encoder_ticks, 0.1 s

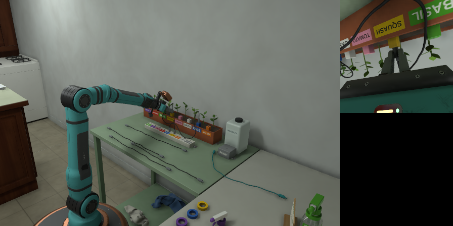R joints -18 -1 112 -68 23 78, 796 153 127, 87 -10 -48, 11 99 0, 12. Base. Camera -296 -1232 816, 57 73 -37, 79 -61 1
1843,2041,3323,1276,2313,2939,12,0,0,2048

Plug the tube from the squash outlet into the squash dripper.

1842,2041,3321,1283,2316,2931,0,0,0,2048
